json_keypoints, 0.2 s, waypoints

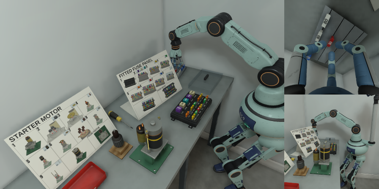R 318 -534 69, -1 1 -100, 79 -62 -1, 25, tips 0 -23 147, 16 9 146, -17 10 147. Base. Camera 687 688 774, -5 -80 -60, -99 14 -10
{"arm": {"points": [318.6, -534.8, 189.2, 300.0, -520.1, 69.5, 335.2, -547.6, 69.0], "thumb": [0.0, -23.0, 146.6], "index": [16.3, 9.2, 146.3], "middle": [-16.6, 9.7, 146.5]}, "base": [0.0, 0.0, 0.000]}

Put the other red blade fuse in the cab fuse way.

{"arm": {"points": [318.8, -534.7, 186.0, 300.6, -520.7, 66.1, 335.8, -548.2, 65.9], "thumb": [0.0, -22.4, 145.9], "index": [16.3, 9.2, 146.8], "middle": [-17.3, 9.4, 146.6]}, "base": [0.1, 0.1, 0.000]}
